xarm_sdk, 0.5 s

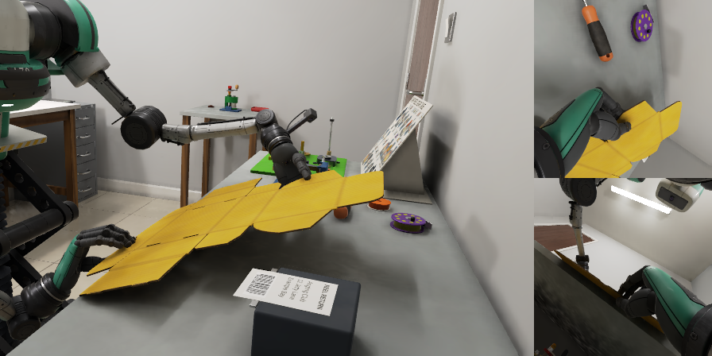R 394 -44 -23, 90 41 11, -23 24 94, 0, tips 15 44 123, 20 59 125, 4 57 125, -12 54 121, -28 55 109. L 705 136 109, 37 -93 0, -46 -18 87, 0, tips 15 -38 125, 21 -52 126, 4 -53 124, -13 -49 122, -28 -51 110. Base. Camera 818 -753 344, -21 94 -26, 97 24 8
right.set_servo_cartesian([394.1, -43.7, -23.4, 83.2, 18.0, 112.4])
right.set_gripper_position(0)
right.move_thumb(15.5, 43.6, 123.1)
right.move_index(20.4, 58.7, 125.1)
right.move_middle(3.9, 57.1, 124.9)
right.move_ring(-12.4, 54.4, 121.4)
right.move_little(-27.7, 55.3, 109.5)
left.set_servo_cartesian([704.6, 136.0, 108.7, 89.8, -29.6, 21.6])
left.set_gripper_position(0)
left.move_thumb(15.3, -37.7, 124.8)
left.move_index(20.6, -52.2, 126.1)
left.move_middle(4.0, -52.6, 124.4)
left.move_ring(-12.7, -48.9, 121.7)
left.move_little(-27.8, -51.3, 109.5)
base.move(0.0, 0.0, 0.0)

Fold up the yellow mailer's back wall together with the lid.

right.set_servo_cartesian([393.8, -44.5, -18.9, 91.4, 14.6, 114.8])
right.move_thumb(16.5, 57.8, 117.2)
right.move_index(20.1, 47.6, 121.1)
right.move_middle(4.5, 49.8, 121.7)
right.move_ring(-12.2, 53.2, 120.9)
right.move_little(-27.6, 55.4, 109.5)
left.set_servo_cartesian([701.5, 136.0, 106.0, 87.7, -33.7, 21.4])
left.set_gripper_position(3)
left.move_thumb(17.3, -61.2, 114.8)
left.move_index(20.0, -40.9, 121.0)
left.move_middle(4.4, -47.0, 122.3)
left.move_ring(-12.7, -46.6, 121.7)
left.move_little(-27.8, -49.6, 109.5)
base.move(0.0, 0.1, 0.0)
